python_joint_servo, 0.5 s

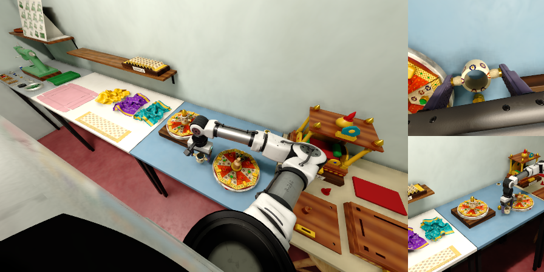R joints 26 83 -97 120 81 -88 91, 579 237 849, 0 1 -100, -7 100 1, 82. Torso joints 659. Base. Camera 240 37 1449, 59 31 -74, 47 -88 0
arm.servo_j([0.455, 1.449, -1.686, 2.101, 1.410, -1.528, 1.587])
arm.gripper.move(0.082)
torso.move(0.659)
base.move(0.000, 0.000, 0.000)

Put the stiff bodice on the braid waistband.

arm.servo_j([0.580, 1.549, -1.586, 2.161, 1.551, -1.566, 0.807])
arm.gripper.move(0.072)
torso.move(0.655)
